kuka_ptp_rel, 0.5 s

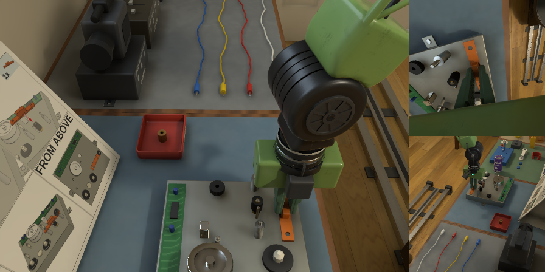R joints -12 36 117 0 28 -79, 740 141 39, 0 0 -100, -100 0 0, 11. Torso joints 531. Base. Camera 851 473 540, 3 -70 -71, -100 -3 -1

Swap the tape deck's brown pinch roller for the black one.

PTP_REL {A1 0.00, A2 -1.74, A3 -0.74, A4 -0.03, A5 2.52, A6 0.04}
GRIP(0.0)
